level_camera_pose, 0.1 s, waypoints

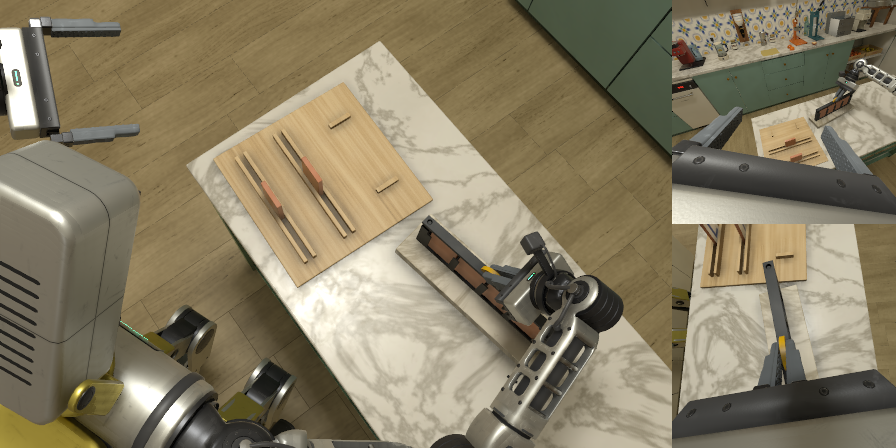R 258 974 225, -39 84 38, 70 0 71, 7. L -259 613 376, 87 40 30, 19 29 -94, 110. Base. Camera 1117, -1 95 31, 100 1 0
R565743306461584538570500571007 L435653344587540530519529406110 B500500500

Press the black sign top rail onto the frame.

R565743306461583539571500571000
